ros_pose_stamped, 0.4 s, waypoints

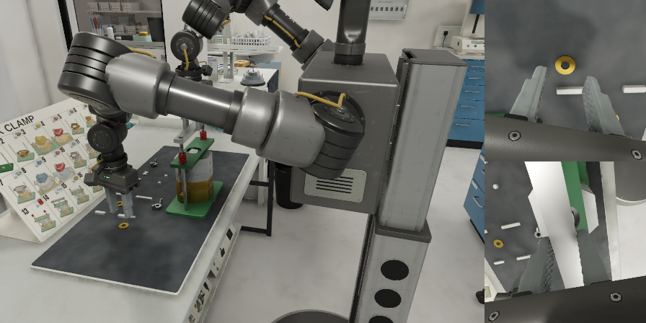R 432 -4 1064, 0 0 -100, -100 -5 0, 26. L 560 180 884, 0 0 -100, 98 -20 0, 39. Base. Camera 46 827 1386, 26 -87 -43, -96 -28 0
right_pose: {position: {x: 0.4322, y: -0.0040, z: 1.0639}, orientation: {x: 0.726, y: -0.688, z: -0.001, w: 0.001}}
right_gripper: {position: 0.0256}
left_pose: {position: {x: 0.5597, y: 0.1805, z: 0.8838}, orientation: {x: 0.774, y: 0.633, z: 0.000, w: 0.002}}
left_gripper: {position: 0.0394}
base: {forward: 0.0000, left: 0.0000, turn_left: 0.000}

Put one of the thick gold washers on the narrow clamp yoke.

right_pose: {position: {x: 0.4322, y: -0.0038, z: 1.0387}, orientation: {x: 0.726, y: -0.688, z: -0.001, w: 0.001}}
right_gripper: {position: 0.0000}
left_pose: {position: {x: 0.5601, y: 0.1806, z: 0.8486}, orientation: {x: 0.774, y: 0.633, z: 0.000, w: 0.002}}
